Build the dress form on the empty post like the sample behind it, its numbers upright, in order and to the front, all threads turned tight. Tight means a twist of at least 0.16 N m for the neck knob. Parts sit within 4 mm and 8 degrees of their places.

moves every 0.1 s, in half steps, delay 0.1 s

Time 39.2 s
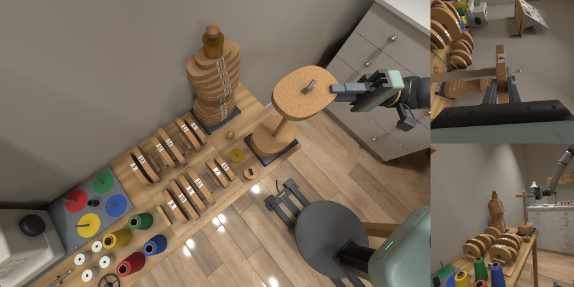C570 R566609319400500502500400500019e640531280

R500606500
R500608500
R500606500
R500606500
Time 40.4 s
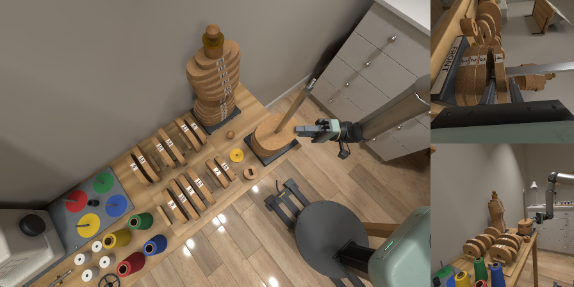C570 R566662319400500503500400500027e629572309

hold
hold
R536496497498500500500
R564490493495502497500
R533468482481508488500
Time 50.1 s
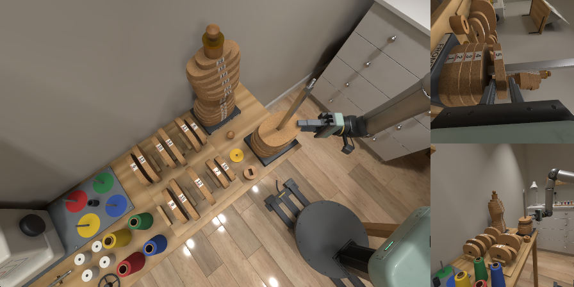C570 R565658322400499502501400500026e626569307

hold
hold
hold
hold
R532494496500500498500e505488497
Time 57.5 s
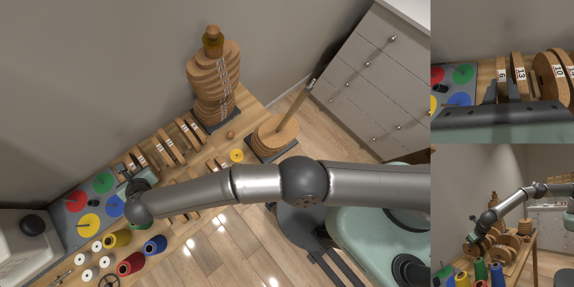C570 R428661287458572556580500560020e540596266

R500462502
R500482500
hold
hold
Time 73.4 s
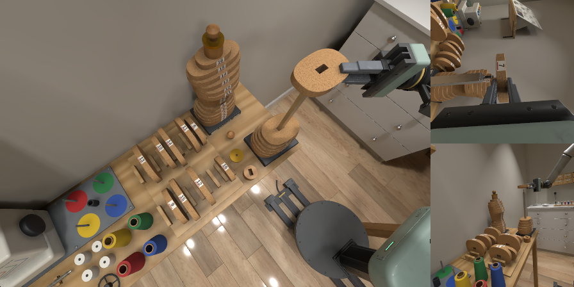C570 R561585319400500502500400500019e643520260

R500552498
R500556500
R500552500
R500560500
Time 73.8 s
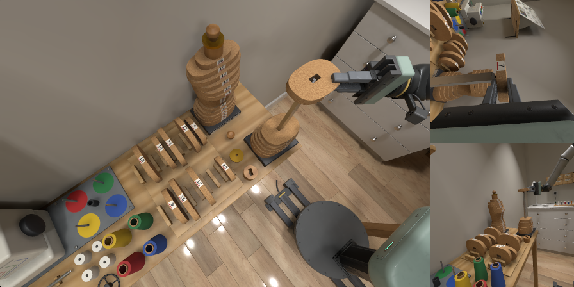C570 R561597319400500502500400500019e639524267

R500574500
R500588500
R500598500
R500604502e463564569
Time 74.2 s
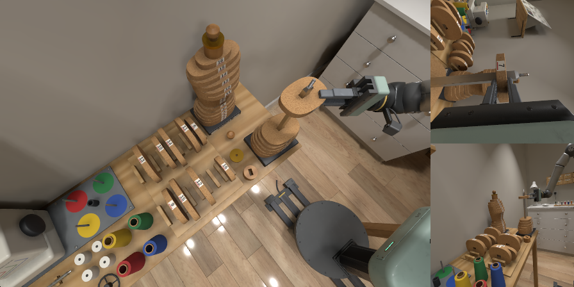C570 R561613319400500502500400500019e634534281

R500604502500502498500e462570565
R498602500e468576563
R498598500500500500510e472580560
R500584500500500500507e478570546
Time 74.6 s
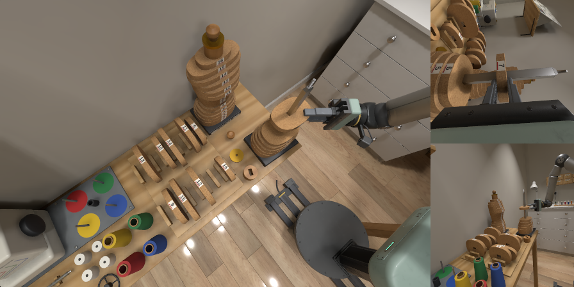C570 R561636319400500502500400500021e626551295

R500562500e485552530
R502532500
hold
hold
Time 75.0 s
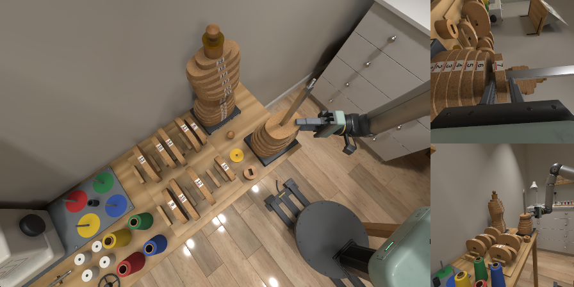C570 R561647319400500503500400500026e624559300

hold
hold
hold
R534498496498500500500
R560494492494500499500
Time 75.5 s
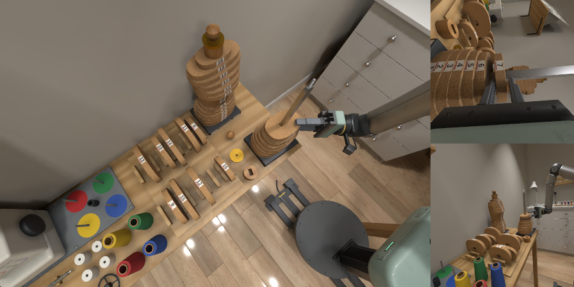C570 R564647318400500502500400501026e625558300

R529476476479504497500
R476460461464508494500
R444464456457510492500
R434474465457512492500
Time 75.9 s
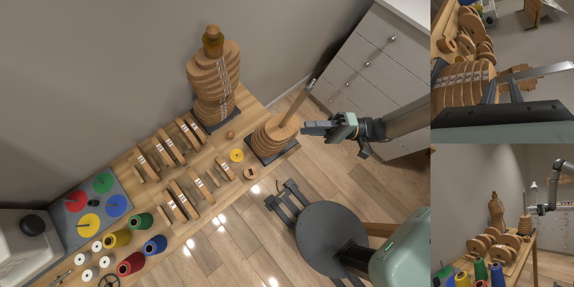C570 R562640311400506507496403525026e627548293

R427484472457518494500
R427490479460520495500e471474458
R429498487462522495500
R430504490462526495500
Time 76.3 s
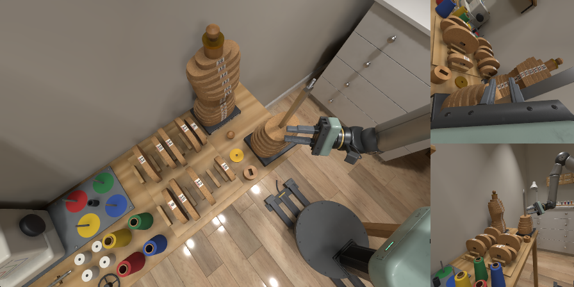C570 R544638306403515521500418557026e622542284

R433510494464528494500
R435516497464528494500
R436518501464530494500
R439520503466530496500
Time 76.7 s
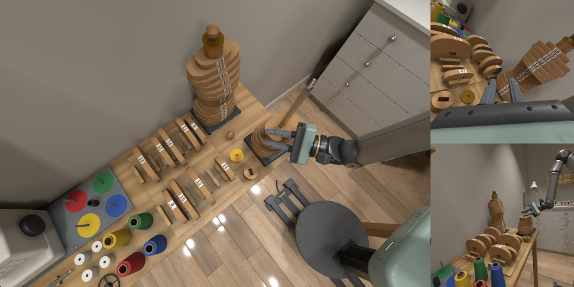C570 R529642306410527536512437577026e615542279

R439524505467530498500
R440526507467532498500
R440526508467532500500
R441528510465532500500e457522484
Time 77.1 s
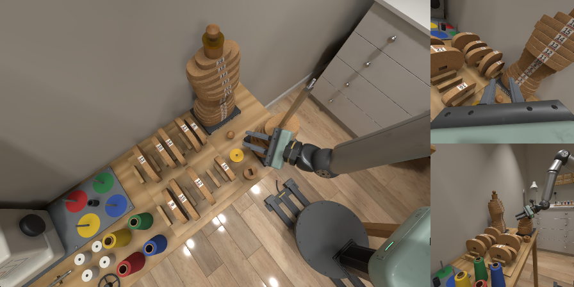C570 R517647307419537546529456585026e607546276

R441530512466532502500
R441530510468532504500
R441534510468534506500
R441534510468534506500
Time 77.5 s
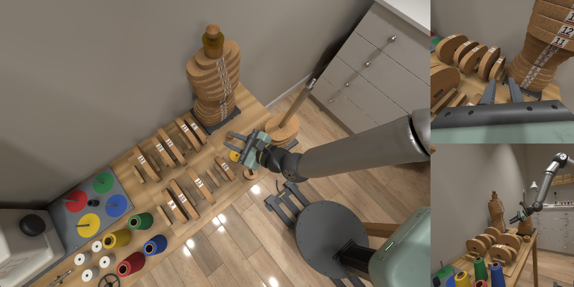C570 R503654310431548554551480583026e597553273

R442536508469532508500
R447536509469532510500
R454532507473528509500
R464524505482520509500
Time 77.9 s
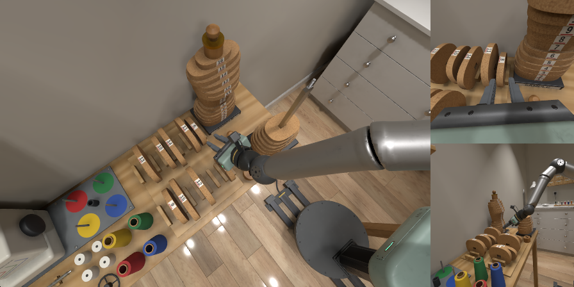C570 R490662311441557557572503570026e588563271

R480512503489512505500
R494504501496504501500
hold
hold
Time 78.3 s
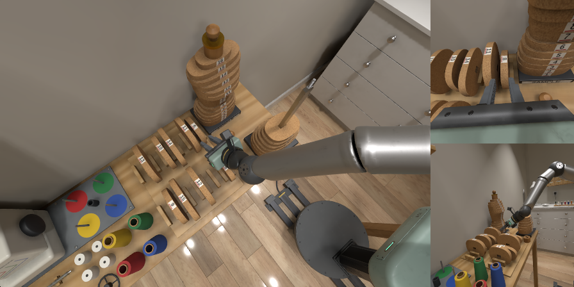C570 R489663312442558558574506567026e586566271

hold
hold
hold
R502500501
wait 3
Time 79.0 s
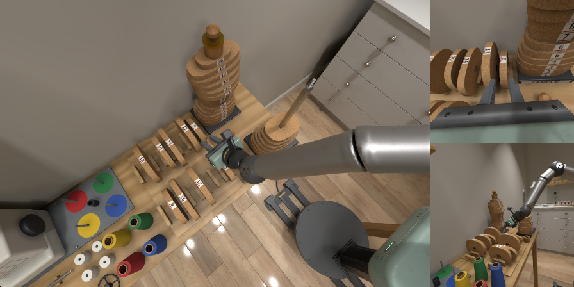C570 R489663312442558558574506567026e586566271

R491514513
R480526528
R475530533
R477526530502502500500
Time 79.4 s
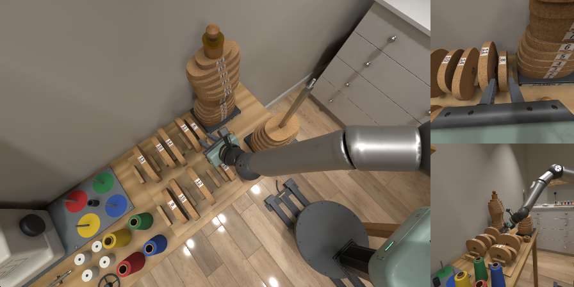C570 R485668317443558558574506567026e584572273

R483522525505510495500
R487516515508516492500
R493506506505512495500
R499504502501504498474
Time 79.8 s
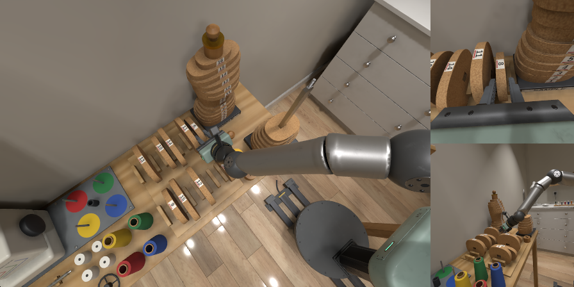C570 R482672321450558565579500561026e579579270

hold
R498500500
hold
R500494500
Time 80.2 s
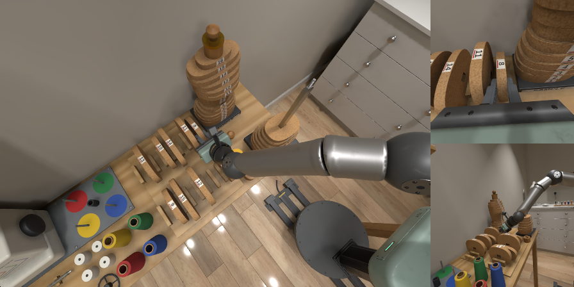C570 R482672321450558565579500561019e579579270

R500462500e506472490
R502426500
R509404494506496501500
R517396492515490501500
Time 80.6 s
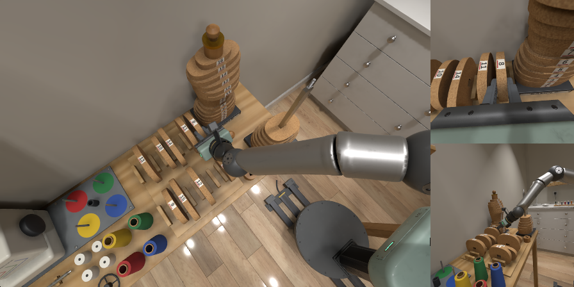C570 R484655320449556565578498563019e583569268

R530394487523482501500
R541400482531476501500
R544406479537472499500
R546412478539472499500
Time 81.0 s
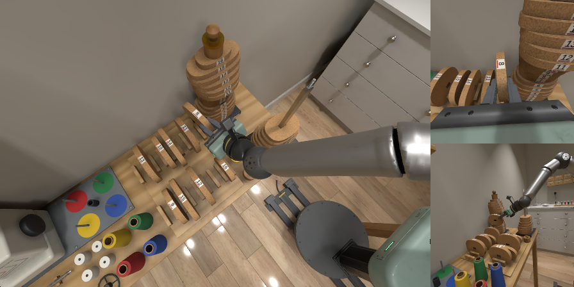C570 R491635316438542566566483573019e593550264

R549416482539472499500
R552418487539472499500
R555420491541472498500
R556422493541472498500
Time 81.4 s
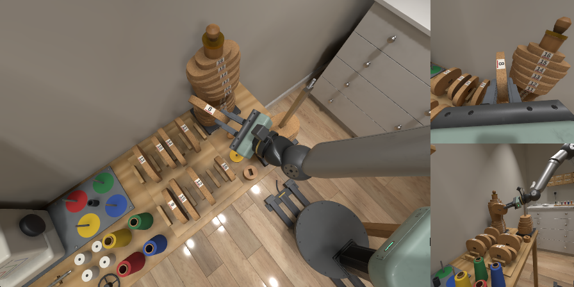C570 R503617313424523561550459577019e607537262

R559424496541474498500
R562424499543474498500
R566426500542476496500
R569430504542476496500
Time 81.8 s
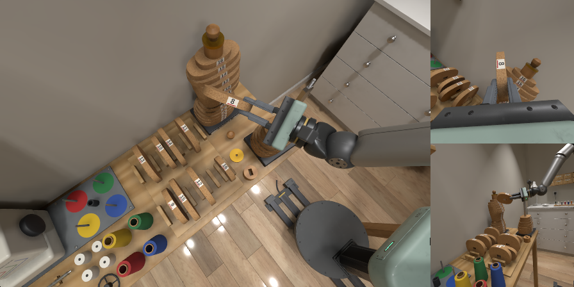C570 R519598312412505548532432566019e622527259

R571432505542476496500
R574436507542476496500
R576440506542478496500
R576448508544478493500
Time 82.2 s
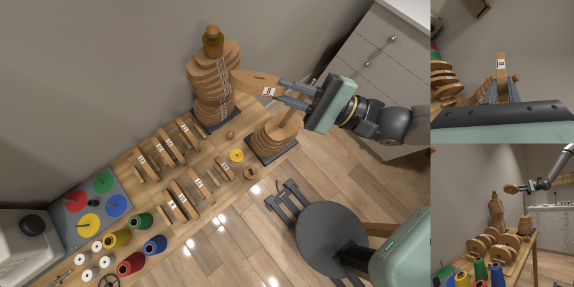C570 R536584313405496531519413545019e636520255

R577462510543476491500
R578478514543476491500
R577498520541478492500
R573514521541478490500
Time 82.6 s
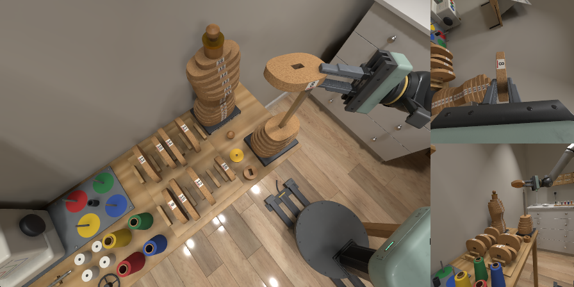C570 R552581315401495515508402520019e644518254

R563522522534480489500
R548524519527484491500
R526516512515490494500
hold
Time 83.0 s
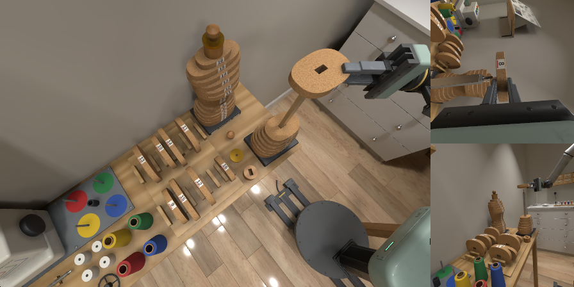C570 R563585319400500502500400501019e645520260

R498500500502500500500
hold
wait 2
R500500500
R500514500
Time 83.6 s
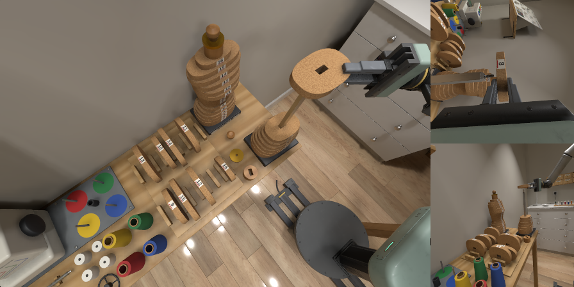C570 R562585319400501502499400500019e645520260

R500538500500502502500e481512523
R498552500
R498552500
R502552500
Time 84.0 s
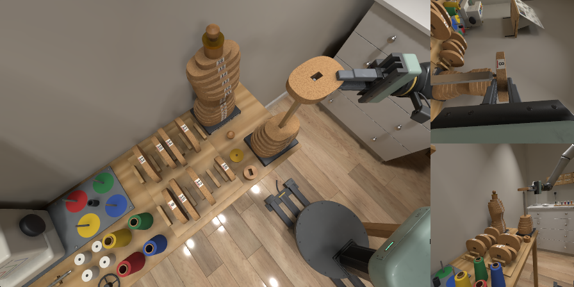C570 R562594319400500503500400499019e641523266

R500558500
R500572500
R500586500
R500596500
